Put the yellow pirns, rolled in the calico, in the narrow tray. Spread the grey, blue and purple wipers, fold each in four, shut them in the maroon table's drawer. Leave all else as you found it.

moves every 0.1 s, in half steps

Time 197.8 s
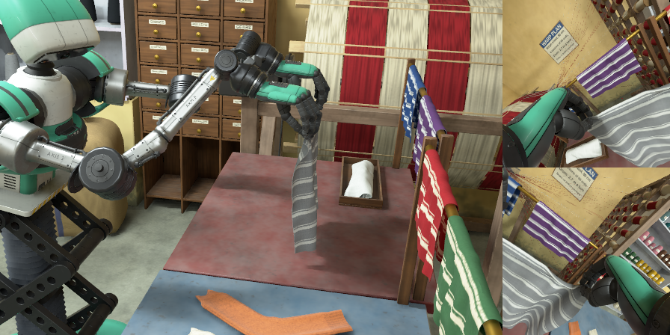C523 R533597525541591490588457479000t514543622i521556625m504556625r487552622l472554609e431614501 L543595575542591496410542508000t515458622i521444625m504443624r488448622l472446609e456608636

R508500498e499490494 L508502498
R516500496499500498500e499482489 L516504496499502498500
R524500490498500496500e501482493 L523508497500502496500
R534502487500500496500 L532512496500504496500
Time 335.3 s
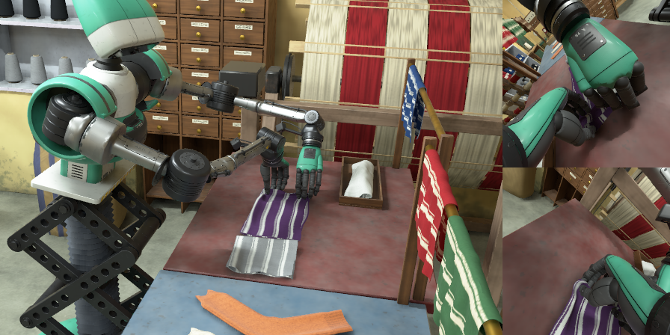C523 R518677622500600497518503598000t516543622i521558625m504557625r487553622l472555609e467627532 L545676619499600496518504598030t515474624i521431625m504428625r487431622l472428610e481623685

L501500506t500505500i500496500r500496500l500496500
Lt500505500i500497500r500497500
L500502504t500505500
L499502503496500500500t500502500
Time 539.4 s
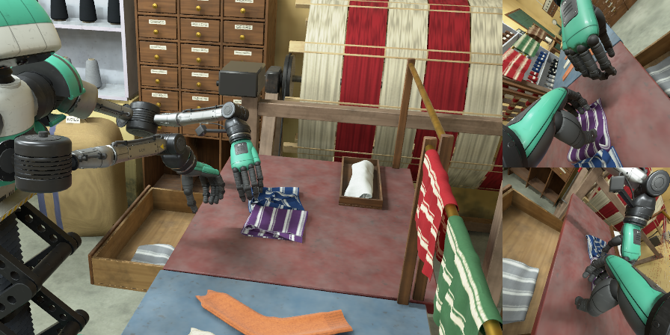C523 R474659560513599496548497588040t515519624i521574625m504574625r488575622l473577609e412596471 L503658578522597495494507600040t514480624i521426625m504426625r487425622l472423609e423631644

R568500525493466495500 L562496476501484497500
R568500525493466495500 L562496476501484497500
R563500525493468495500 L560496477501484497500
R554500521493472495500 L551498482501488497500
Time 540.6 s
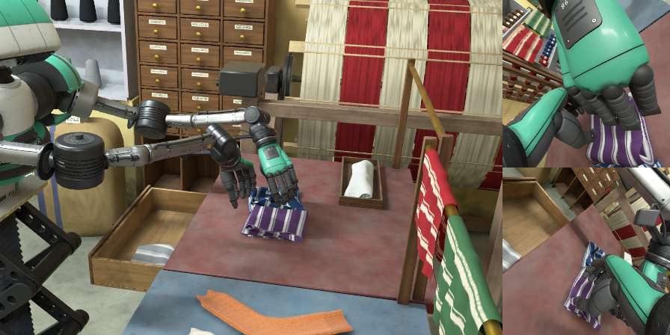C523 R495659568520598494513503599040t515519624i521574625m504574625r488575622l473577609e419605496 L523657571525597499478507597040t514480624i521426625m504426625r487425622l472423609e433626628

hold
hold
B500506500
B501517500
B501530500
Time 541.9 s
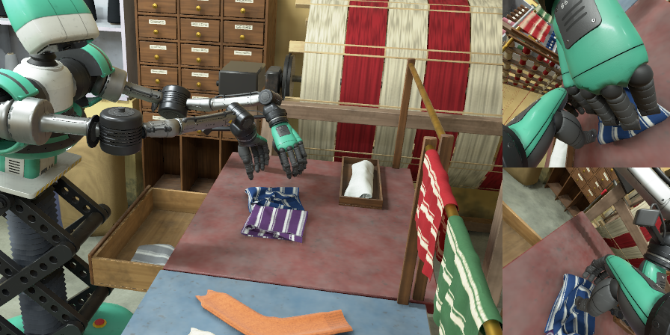C523 R506659616520598494513504599040t515519624i521574625m504574625r488575622l473577609e429605541 L534657619525597498477507597040t514480624i521426625m504426625r487425622l472423609e443626673

B502535501
B501523500
B500511500
hold
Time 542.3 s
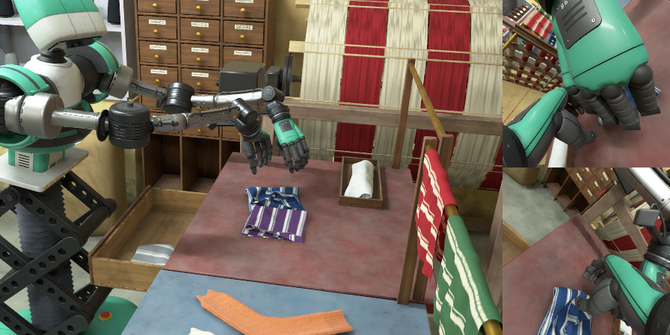C523 R508659624520598494513504599040t515519624i521574625m504574625r488575622l473577609e432605551 L535657627525597498477508597040t514480624i521426625m504426625r487425622l472423609e445626683

hold
hold
hold
hold
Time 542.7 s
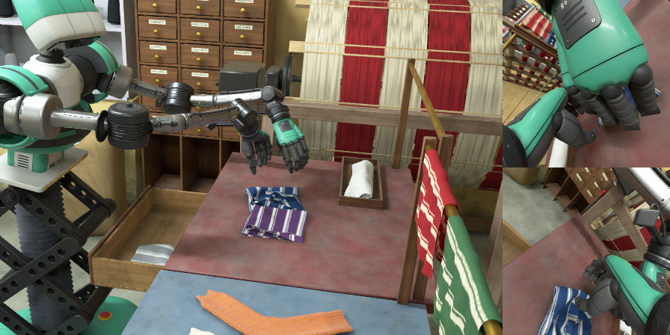C523 R508659624520598494513503599040t515519624i521574625m504574625r488575622l473577609e432605551 L535657627525597499477507597040t514480624i521426625m504426625r487425622l472423609e445626683

hold
hold
R500504500t500498500i500502500m500502500r500502500l500502500 L499504498t501499500r500501500l500501500
R502510499 L500510500i500501500m500501500
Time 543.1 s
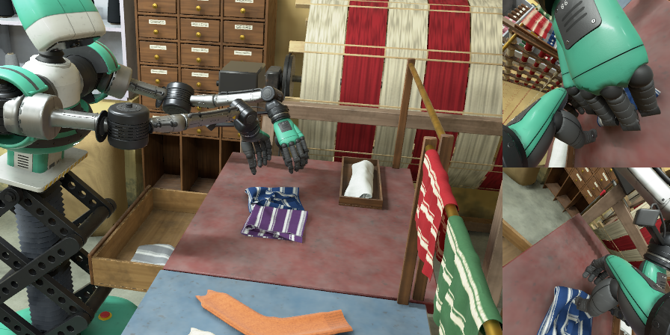C523 R508660623520598494513503599042t515519624i521575625m504575625r488575622l473578609e432605552 L535658626525597499477507597040t515480624i521426625m504426625r487425622l472424609e445626683

R503520501 L500522500497500499500
R504528500 L501528502
R507534501 L498534501497500499500
R506536499502500499500 L498534501497500499500
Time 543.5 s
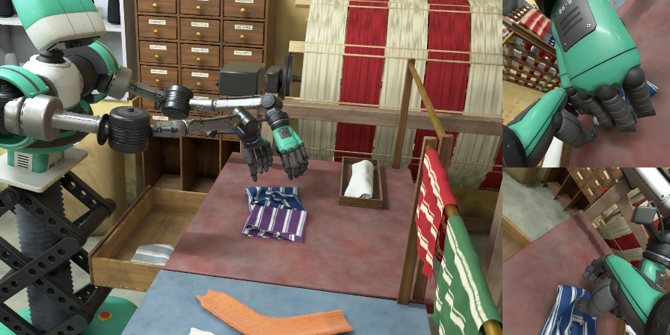C523 R509666623520598494513503599044t515518624i521576625m504576625r488576622l473579609e432608554 L535664626526597497477509597038t515480624i521427625m504426625r487426622l472424609e444628683

R504534500 L498534501496500500500
R504532500502502499500 L501532502495500498500
R504524500 L500524500
R503516501 L500516500
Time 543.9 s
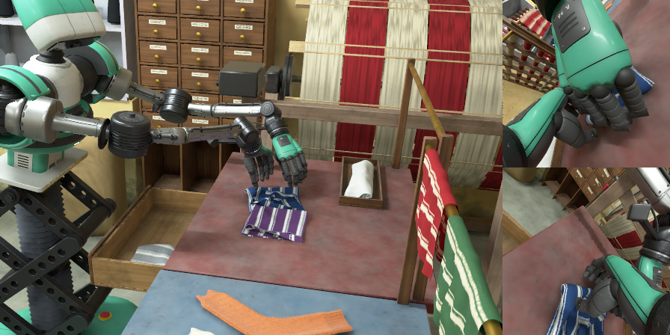C523 R510672623520598495514502599044t515518624i521576625m504576625r488576622l473579609e431612555 L535670626526596494477512597038t515480624i521427625m504426625r487426622l472424609e442631683

R502506499 L500506500
hold
L498500501
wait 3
L500498500
L501498502
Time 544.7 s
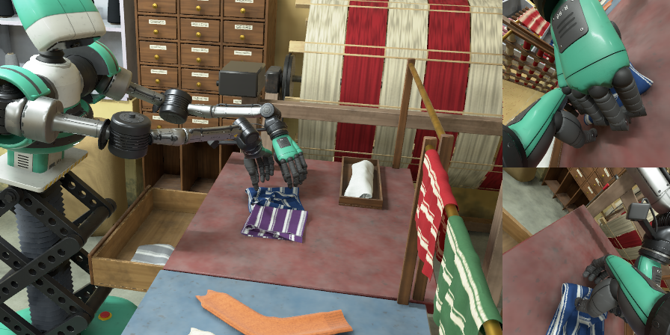C523 R510672623521598495514502599044t515518624i521576625m504576625r488576622l473579609e431612556 L535670627526596494477512597038t515480624i521427625m504426625r487426622l472424609e442631682

hold
hold
hold
R498508501 L500508500
R498514501 L500516500
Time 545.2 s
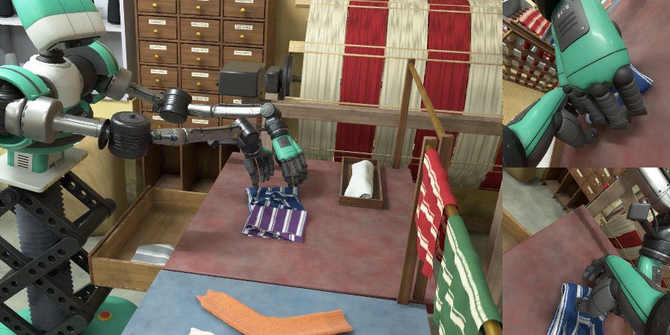C523 R510672623521598495514502599044t515518624i521576625m504576625r488576622l473579609e431612556 L536670627526596494477512597038t515480624i521427625m504426625r487426622l472424609e442631682

R500520500 L497522499
R500518500 L499518498
R500512500
L500502500
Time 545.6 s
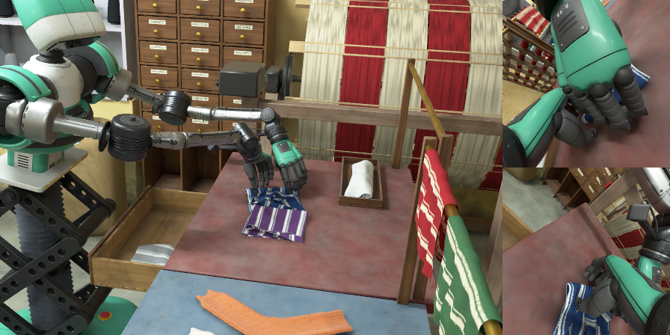C523 R510676624521598495514502599044t515518624i521576625m504576625r488576622l473579609e431614557 L536674627526596495477512597038t515480624i521427625m504426625r487426622l472424609e442632681

hold
L498500501
hold
R500502500 L500502500
R500506500 L500506500
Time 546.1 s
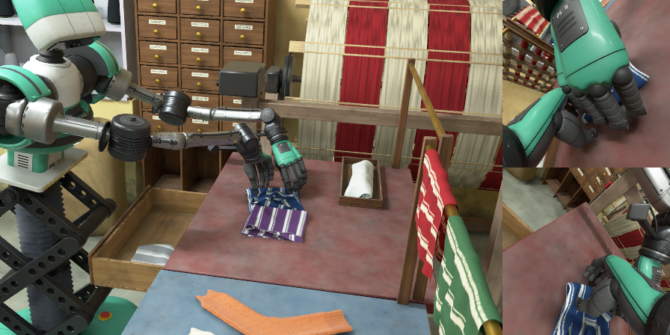C523 R510676624521598495514502599044t515518624i521576625m504576625r488576622l473579609e431614557 L536675627526596495477512597038t515480624i521427625m504426625r487426622l472424609e442633682

R500510500 L500508500
R500508500 L500510500
R500506500t500502500i500499500r500496500l500496500 Lt500498500i500501500r500505500l500505500
R499506498t500507500i500497500m500499500r500495500l500495500 L501510497498500501500t500494499i500503500m500501500r500506500
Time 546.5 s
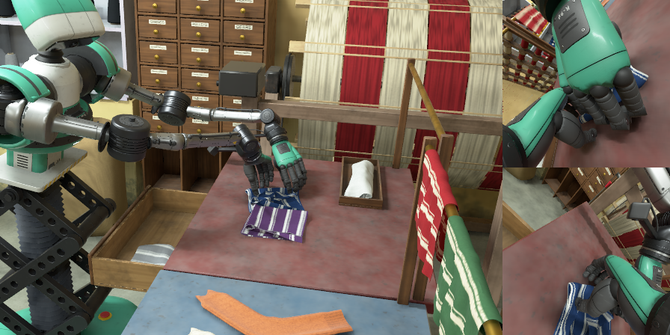C523 R510677624521598495514502599043t515518624i521576625m504576625r488575622l473577609e430615558 L536675627527596495477512597038t515479624i521427625m504426625r487428622l472427609e442633681

R500506496t501511499i500494500m500497500l500495500 Lt501489498i500505499m500503499l500505500
R499506494t501514498i500493499m500496499r500497500 L502510495496500500500t501486497i500507498m500504499
R500506491t501509498i500493499r500497500l500497500 Lt502491499i500505499r500502500l500502500
R500506491498500501500t501510498i500492499m500495500r500496500l500496500 L500506496496500500500t501493499i500505500m500503500r500502500l500502500
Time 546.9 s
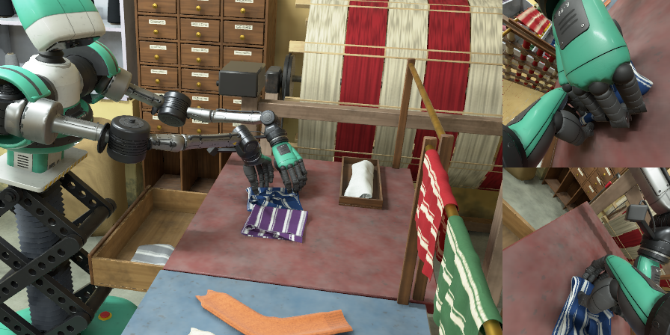C523 R510677623521598495514502599026t515530622i520570625m504572624r488570622l473572609e430615557 L536676626527596492477514596021t515467622i521433624m504430624r487432622l472430609e442633681

R499506494m500496500r500496500 L501506497495500498500t501498500i500502500r500502500l500502500
R499506494t501506499i500495499m500496500l500497500 L501506497t501495499i500504500m500503500r500503500l500503500
R499506494498500501500t500505499i500495499m500496499r500497500l500496500 L501506497496500500500t500498500r500503500l500503500
R501504493i500495499r500497500 L501506497496500500500t501496500i500504500m500503500l500503500
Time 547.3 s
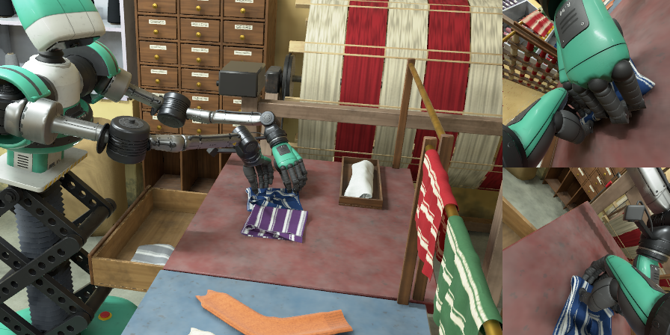C523 R510678622521598495514502599014t516537621i520565624m504567624r488566622l472568609e430615556 L536676625527595489477518596014t516463622i521437624m504433624r487436622l472433609e441634681

R501504493t500503500i500495500m500497500r500497500l500497500 L501506497495500498500t500499500r500503500l500503500
R500504491498500501500t501503500m500497500l500498500 L499506498495500498500t500495499i500504499m500503500
R498504492496500502500t501503499i500496500r500498500l500498500 L501506497493500499500i500504499m500503500r500503500l500503500
R500504491t501504499i500496499m500497500r500497500l500497500 L501506497493500499500t501495499
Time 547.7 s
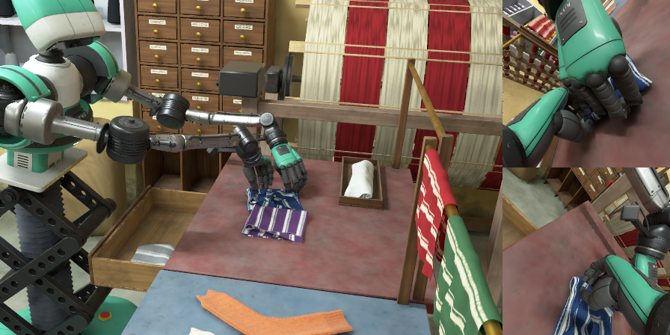C523 R510678621520598494514503599009t516539621i520562624m504565624r487564622l472565609e430615555 L536676624529594484477523595008t516461621i521439624m504437624r487439622l472437609e441635681

Ri500496499m500497500r500496500 L501506497492500498500i500504500m500502500r500502500
R500504491497500499500l500498500 L502506499489500497500t501496499l500502500
Rt500503500i501497500m500498500 L502506499i500504499m500502499r500502500
R500504496498500501500m500498500r500498500l500499500 L502506499496500500500t500496499i500505499m500503500r500502500l500502500
